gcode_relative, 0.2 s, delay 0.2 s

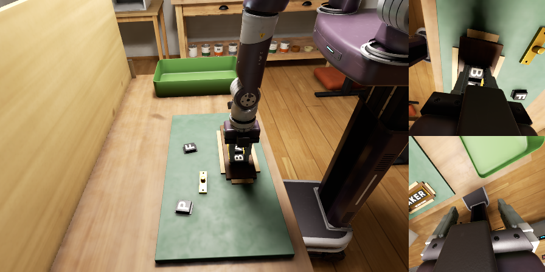R 347 -161 1101, 1 -1 -100, -21 -98 0, 94. L 402 255 902, 1 0 -100, 100 10 1, 35. Base. Camera 451 768 1431, 8 -75 -66, -100 -7 -4

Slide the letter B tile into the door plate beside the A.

T1 G91 G1 X-0.1 Y0.5 Z0.1
T2 G91 G1 X0.4 Y-0.8 Z-0.1 A0.0 B0.0 C0.0 S23.9
